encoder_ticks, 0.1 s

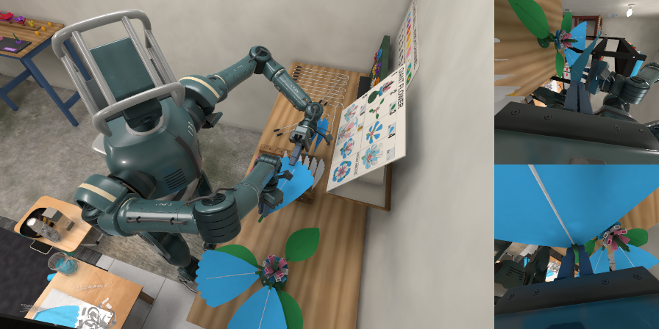R joints 110 -8 -117 94 -71 76 24, 358 42 1018, 4 -27 -96, 93 -35 14, 9. L joints 82 78 -99 104 -20 62 -17, 392 224 1094, -2 -94 -35, -17 -34 93, 2. Torso joints 491. Base. Camera 509 -356 1877, -27 53 -81, 91 42 -3
3300,1954,712,3117,1236,2908,2320,9,2978,2938,921,3226,1816,2751,1852,2,491,0,0,2048

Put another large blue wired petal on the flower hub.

3300,1954,713,3118,1236,2908,2320,0,2978,2939,921,3226,1816,2750,1851,0,491,5,1,2054
